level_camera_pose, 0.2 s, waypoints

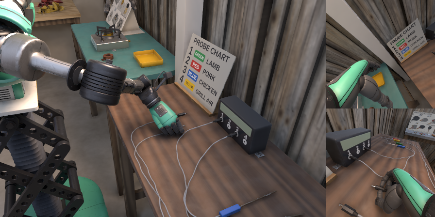R 57 624 799, 42 88 21, 45 0 -89, 3, tips 17 32 106, 19 57 108, 6 43 74, -10 40 66, -22 39 60. L -174 265 1149, 0 100 0, -92 0 -39, 96, tips 15 12 123, 21 -106 124, 4 -106 125, -13 -107 122, -28 -104 102. Base. Camera 621, 0 55 83, 100 0 0
R514656450542588521545500411003t500500500i500500500m500500500r500500500l500500500 L456566537500600500408500461096t500500500i500500500m500500500r500500500l500500500 B500500500

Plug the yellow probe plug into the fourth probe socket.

R514656450542588521545500411000t501507497i501495497m500500497r500500497l501500497
